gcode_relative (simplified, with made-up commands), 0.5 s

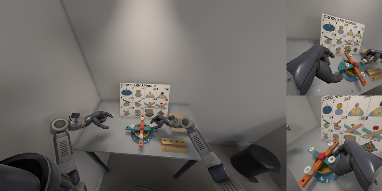R 494 13 109, -32 68 -66, 91 42 -1, 9, tips 17 30 124, 16 63 125, 7 45 62, -10 43 56, -22 42 51. L 425 282 193, 8 -80 -59, -100 -10 0, 41, tips 15 -8 125, 15 -85 126, 6 -43 74, -10 -41 66, -21 -39 60. Base. Camera 117 14 709, 75 12 -65, 16 -99 0

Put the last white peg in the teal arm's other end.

T1 G91 G1 X-0.4 Y-1.0 Z-6.3 A-0.3 B-1.5 C0.0 S0.0
T2 G91 G1 X-0.3 Y-0.1 Z0.2
